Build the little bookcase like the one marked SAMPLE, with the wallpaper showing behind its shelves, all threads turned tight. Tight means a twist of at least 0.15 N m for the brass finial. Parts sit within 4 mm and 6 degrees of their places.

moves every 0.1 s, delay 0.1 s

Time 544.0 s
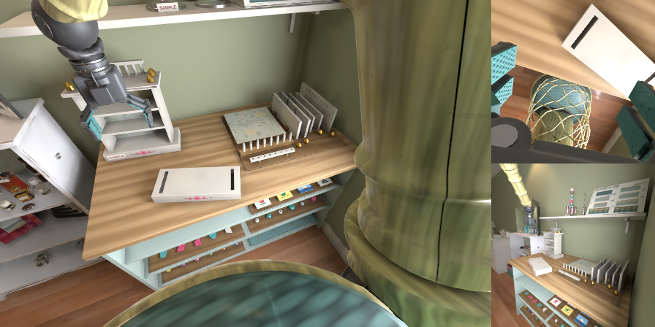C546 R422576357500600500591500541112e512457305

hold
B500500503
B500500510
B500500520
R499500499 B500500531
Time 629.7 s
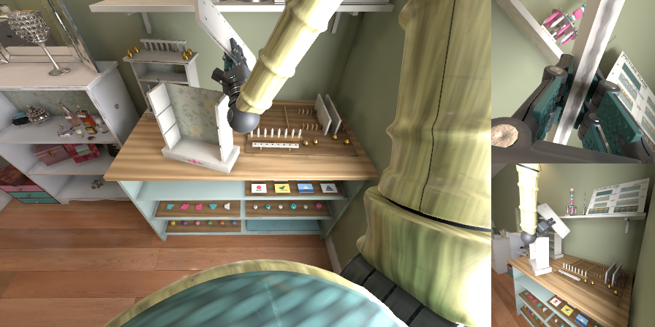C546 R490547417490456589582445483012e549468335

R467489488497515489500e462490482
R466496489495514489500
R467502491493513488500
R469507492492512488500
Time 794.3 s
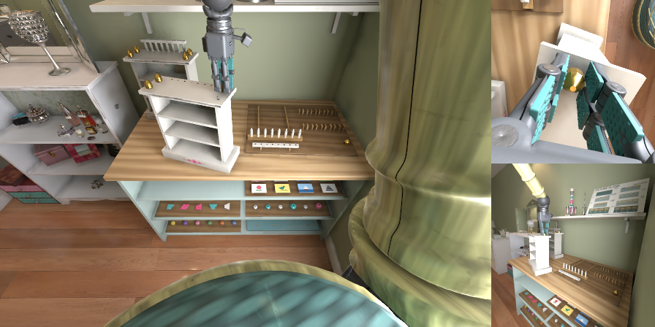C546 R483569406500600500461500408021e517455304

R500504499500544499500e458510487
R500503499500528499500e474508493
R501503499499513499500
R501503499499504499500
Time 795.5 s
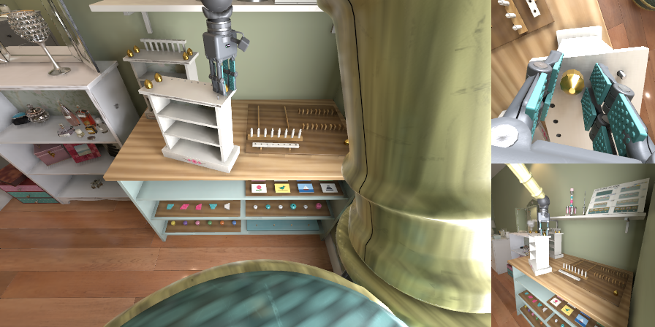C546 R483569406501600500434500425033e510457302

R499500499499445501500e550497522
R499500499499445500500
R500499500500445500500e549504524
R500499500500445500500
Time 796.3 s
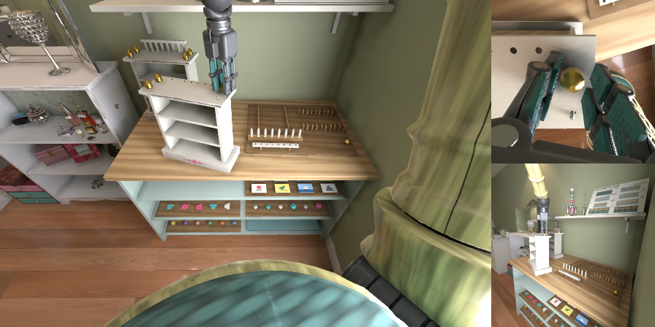C546 R483569406501600500587499451033e551459321

R500499500499445500500e539520526
R500500499499445500500
R500501500499445500500e534524525
R499500500500445500500
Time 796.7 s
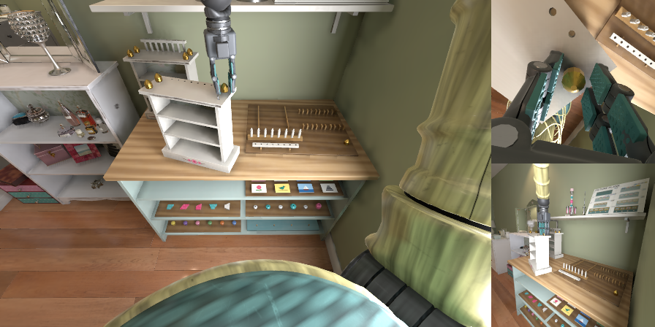C546 R483569406501600500595499532033e567468332

R499499500500446500500e528525523
R500500499499445500500
R500500500499445500500
R500500500499445500500e519526519
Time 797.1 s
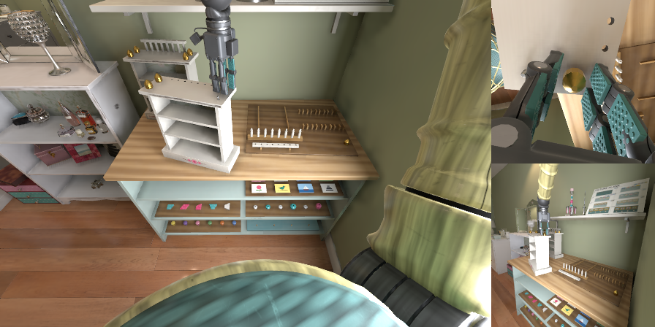C546 R483570406501600500540499592033e580479342

R499500499500445500500
R500500500500445500500e516525517
R500499500500445500500
R500500500499445500500
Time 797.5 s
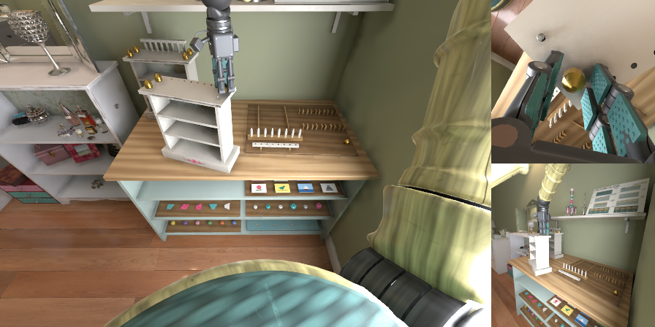C546 R483569406501600500459500591033e587489350

R499500499499445500500e510523515
R499500499500449500484
R500500500500469500500
R500500499500494500500
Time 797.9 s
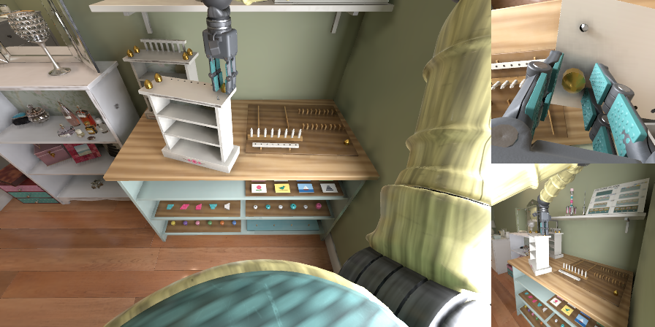C546 R483569406501600500406501533033e592499356

R499500499500523500500
R499500499500545500500e493485491
R499500499500554500495
R499500499500556500500
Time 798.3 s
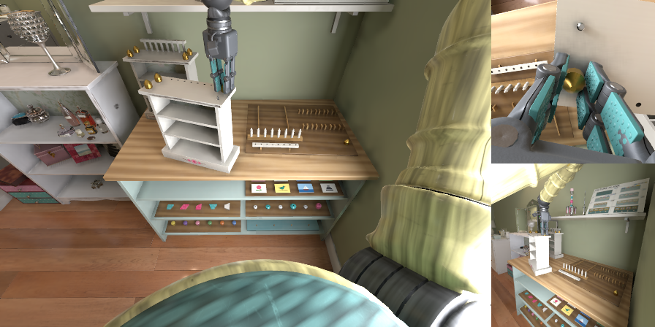C546 R483570406500600500417500556021e590496354

R499500499500555500500e488478485
R499500499500555499500
R500500499500555499500e484476484
R500500499500555500500
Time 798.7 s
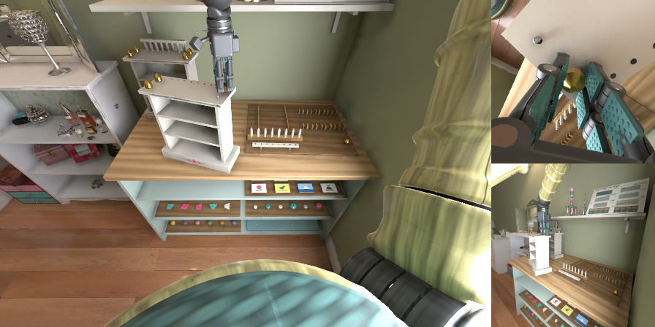C546 R483569406500600500486500599021e585486347

R500500499500556500500e480475481
R500500499500556499500
R499501499500555499500e473475478
R499501499500555499500
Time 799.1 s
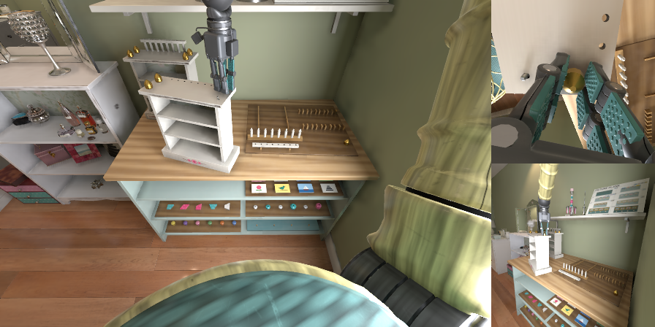C546 R483570406500600499564501577021e577476339

R500501499500556499500e469476476
R500501499500556499500
R500501499500555499500e463479475
R500501499500555499500
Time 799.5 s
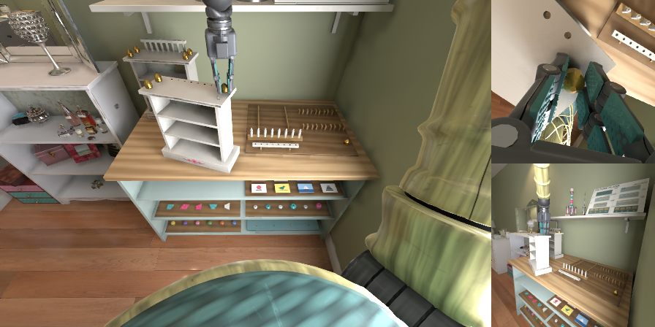C546 R483569406500600500600501504021e564465329

R500502499500555499500e457483475
R499502498500555498500
R500502498500556498500e452488475
R500502499500555499500
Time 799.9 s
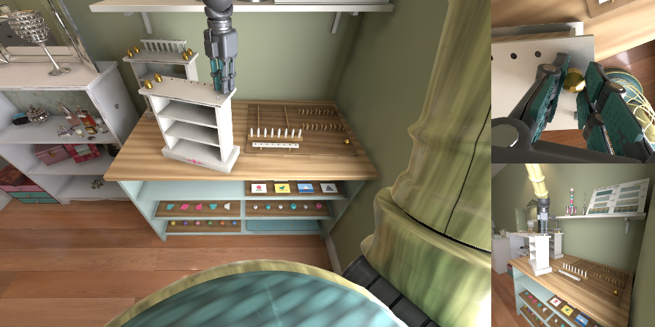C546 R483569406500600500570500428021e546458318

R500502499500555499500
R500502499500555499500e450498478
R500503499500556499500
R500503499500555499500
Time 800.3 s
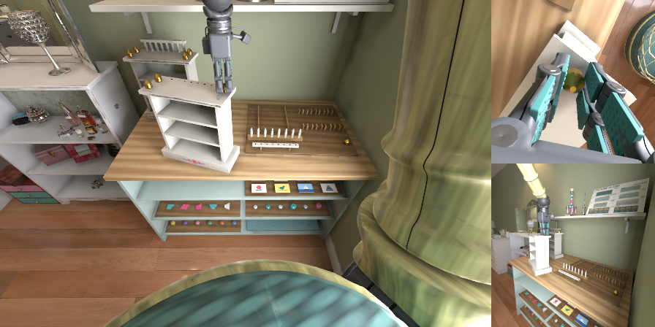C546 R483569406500600500494500400021e526455308

R500503499500555499500e448507481
R500503499500552499500
R500503499500537499500
R500503499500521499500
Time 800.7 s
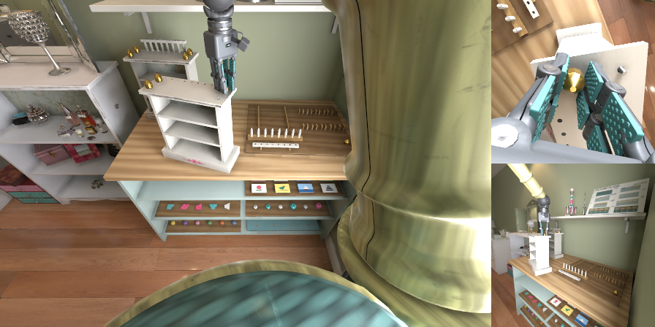C546 R483569406499600500423500436021e505457300

R500503499500509499500
hold
hold
R500503499499493499512
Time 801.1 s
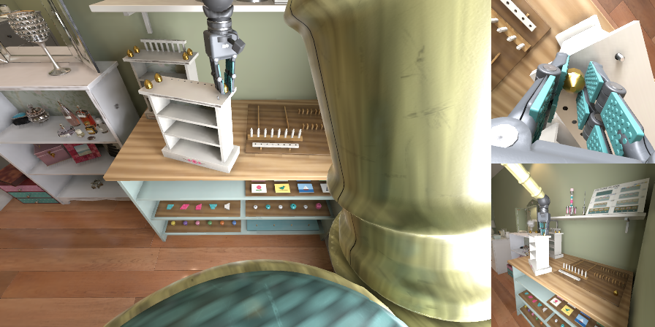C546 R483569406500600501412500453021e499459298

R500503499499483499500e515496507
R500502499500467500500
R500499499500452500500
R500499499499446500500e549493519
